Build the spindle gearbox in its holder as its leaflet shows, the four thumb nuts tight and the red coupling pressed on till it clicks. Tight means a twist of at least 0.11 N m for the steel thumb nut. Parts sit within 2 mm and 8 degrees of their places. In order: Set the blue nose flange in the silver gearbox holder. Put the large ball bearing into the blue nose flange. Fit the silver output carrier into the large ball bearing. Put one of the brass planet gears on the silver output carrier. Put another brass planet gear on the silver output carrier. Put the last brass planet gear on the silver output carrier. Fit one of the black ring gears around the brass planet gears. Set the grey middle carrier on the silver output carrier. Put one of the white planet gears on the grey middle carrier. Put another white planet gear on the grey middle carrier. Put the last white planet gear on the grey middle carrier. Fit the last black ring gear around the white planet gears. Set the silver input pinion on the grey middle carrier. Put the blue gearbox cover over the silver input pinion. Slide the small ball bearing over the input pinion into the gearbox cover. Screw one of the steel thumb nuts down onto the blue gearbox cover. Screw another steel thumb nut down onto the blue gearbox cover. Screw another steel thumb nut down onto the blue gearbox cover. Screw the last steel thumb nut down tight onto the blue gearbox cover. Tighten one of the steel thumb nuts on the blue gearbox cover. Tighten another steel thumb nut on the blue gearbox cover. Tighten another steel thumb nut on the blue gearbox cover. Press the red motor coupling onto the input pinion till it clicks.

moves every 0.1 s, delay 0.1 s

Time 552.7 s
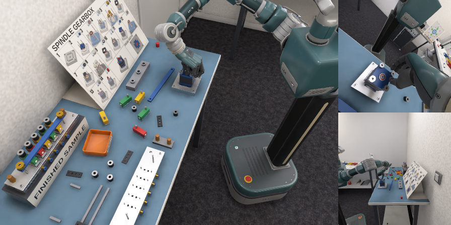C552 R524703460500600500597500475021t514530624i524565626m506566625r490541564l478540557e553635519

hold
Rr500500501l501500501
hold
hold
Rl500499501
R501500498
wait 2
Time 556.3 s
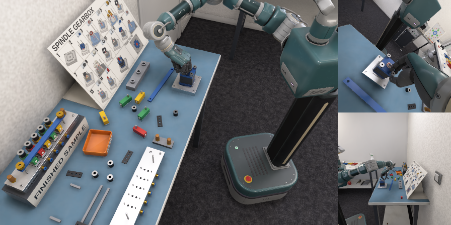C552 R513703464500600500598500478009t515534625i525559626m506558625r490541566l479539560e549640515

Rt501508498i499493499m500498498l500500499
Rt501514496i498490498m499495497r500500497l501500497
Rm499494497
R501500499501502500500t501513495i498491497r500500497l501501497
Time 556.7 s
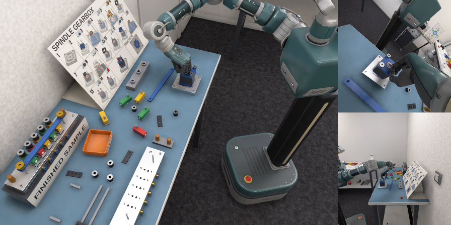C552 R513703464500600500598500478007t515535624i524558626m506557625r490541565l479539559e549640515

R501500499501511500500r500500497l501500497
R501499499500521500500t502513496l500500498
R501499500500527500500r500500497l500500498
R501499499500529500500e509505525
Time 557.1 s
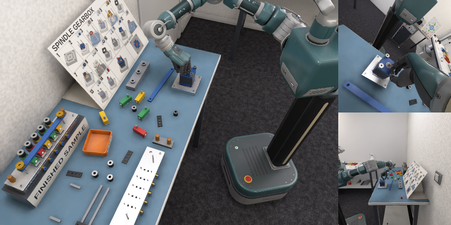C552 R513703464500600500594500465006t514536624i525557626m506556625r490540561l479539555e550639518

R501499499500529500500r500501497l500501498
R501499499500529500500t505514496i497490497m500494498l500501498
R502499499500529500500i497490496
R502500499500529500500t507512496m500497499r499501498l500501499e514502525
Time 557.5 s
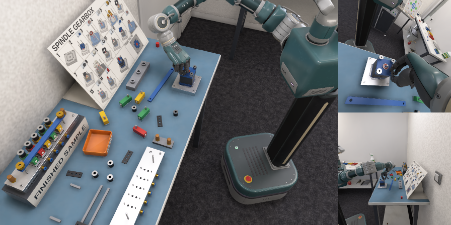C552 R513703464500600500573500431005t512537624i525557626m506554624r490541558l479540553e554640527

R502499500500529500500t508513496l500501499e515506527
R502499500500529500500t509516494i497490496m500497498r499501499l500501499
R502500500500529500500t510517494i497489496m500495498r500501499
R502500499500529500500t511518493i497488495m500494497e516503522
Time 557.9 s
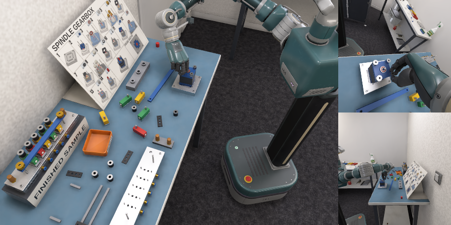C552 R513703464500600500540500408004t509537624i524556626m506555625r490542556l478541551e560641537

R502499499500528500500t513518494
R502500499500527500500e514507519
R503499499500518500500
Rt512518493i497487495m500497499
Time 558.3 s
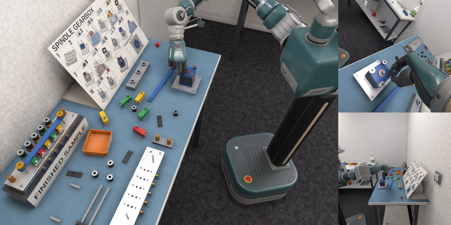C552 R513703464500600500502500400003t511537624i524557626m506553624r490543556l478541551e566641545

R503500499
hold
hold
Rt507509498i498493498m500499500
Rt500499500i500499500m500499500
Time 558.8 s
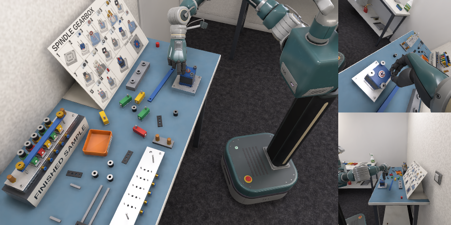C552 R513703464500600499495499400003t511537623i525557626m506553624r490543556l478541551e568642546

Ri500501500m500501500
Rt501499500i500502500m500502500
Rt501499500i500503500m500503500
Rt501498500i500503500m500503500
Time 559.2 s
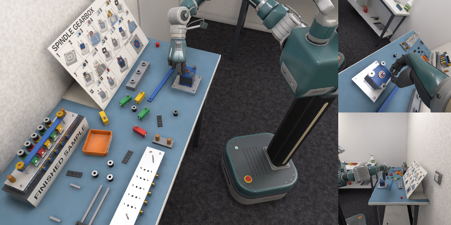C552 R513703464500600499495499400007t509534624i525559626m506555624r490543556l478541551e568642546

Rt503494500i500505499m500509500r500500503l500500502
Rt505494500i499504499m500510500r500499503l500499503
Ri499503500m500508501r500498507l501498506
Rt502500500m500502501r500499504
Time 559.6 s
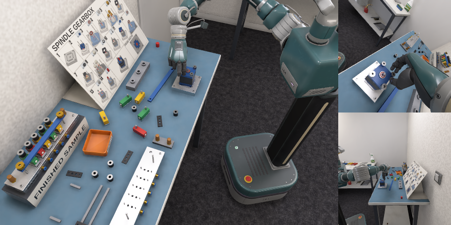C552 R513703464500600499496499400021t513529624i524564625m506564624r490542559l478541553e568642546

R501499499500490500500t501501501l500500503
R501499499501471501500m500498500r500500502l500500502
R500500499500456501500
R500500499500450501500r500500502
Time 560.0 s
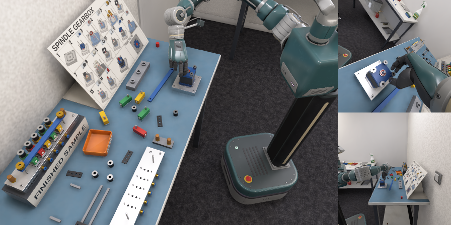C552 R513703464500600500520500402021t515529625i524565626m506564625r490541563l478540558e565643544

R500499499500449500500r500500502l500500501
R501499499500449500500
R501499498500449500500e475503457
R502500499500449500500r500499501
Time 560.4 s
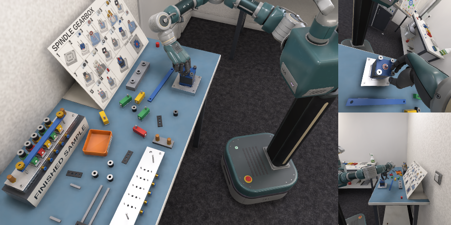C552 R513703464500600499578500438020t515529625i524565626m506564625r490541565l478539559e554647531

R502499499500459500500
R501500499501478500500
R501499500
hold
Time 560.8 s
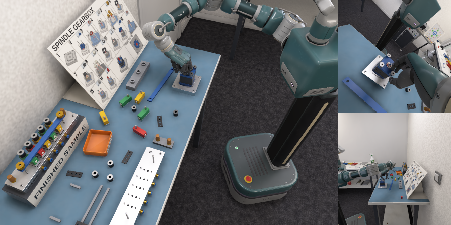C552 R513703463500600499598499479020t515529625i524565626m506564625r490540566l478540559e548648519

Rt500506500i500494500m500496501
hold
Rt500506500i500494500m500495500
Rt500506499i500494499m500494499
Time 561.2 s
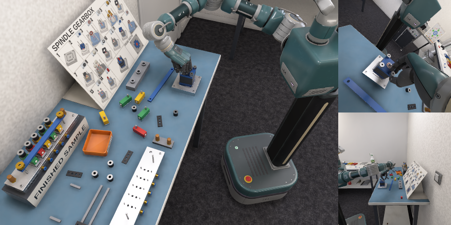C552 R513703464500600500598500478012t515534625i524560626m506560626r490540566l478540559e548647518

Rt500501499i500499499m500494499
Rm500497500
Rt501509497i499495498m500498498r500500499l501500500
Rt501515496i498492498m500496497r500500497l501500498
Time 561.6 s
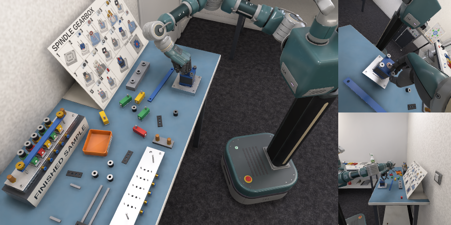C552 R513703464500600500598500478009t515534624i524559625m506557626r490540566l478540559e548647518

R501500499500506500500t501516495i498492498m500495497
R501499499500516500500t501514496r500500497l501500497
R502499499500525500500r500500497
R502499499500529500500r500500497l500500498
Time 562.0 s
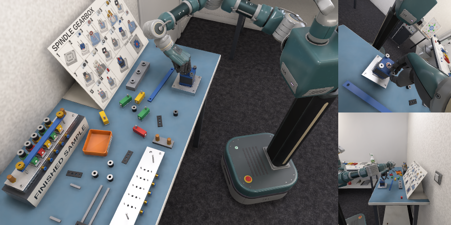C552 R513703464500600500594500465007t514536624i524558626m506557625r490540563l479540556e549648520

R502500499500529500500t503514496r500500497l500500498
R501500499500529500500t505516495i499492498m499493497r500500497l500500498
R501500499500529500500t507518494i499492497m499491496r500501497l500501498e514496522
R501500499500529500500t508519493i498491497l500501498
